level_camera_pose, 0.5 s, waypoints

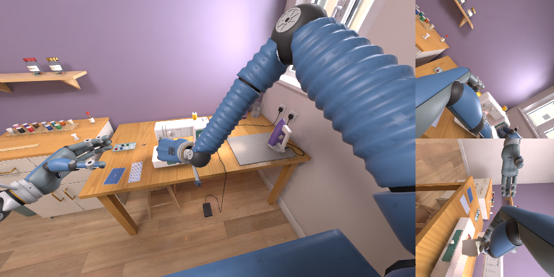R -175 521 577, -1 57 82, -100 -7 3, 0, tips 27 65 198, 30 89 201, 11 72 101, -19 69 90. L -453 405 443, 90 3 44, 44 -3 -90, 154, tips 26 17 196, 37 -167 198, 7 -168 200, -22 -169 194. Camera 1492, 0 60 80, 100 0 0
R456630394499557582400493503000t500500500i500500500m500500500r500500500 L387601361590503544544497410154t500500500i500500500m500500500r500500500

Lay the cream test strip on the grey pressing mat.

R508625406501557582400495505000t502526491i504474490
